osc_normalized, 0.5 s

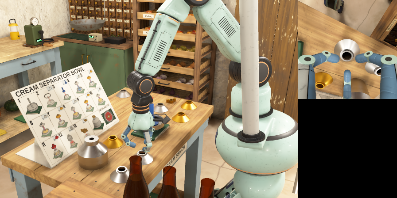R 258 326 871, 0 0 -100, 9 100 0, 40, tips 0 -28 132, 25 14 132, -24 14 132. Base. Camera -255 1167 1480, 46 -80 -39, -87 -50 0

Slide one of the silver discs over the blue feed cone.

[-0.005, -0.002, -0.176, 0.003, -0.006, 0.000, 0.62, 0.000, 0.016, 0.006, -0.047, -0.025, 0.004, 0.048, -0.024, 0.004, 0.000, 0.000, 0.000]
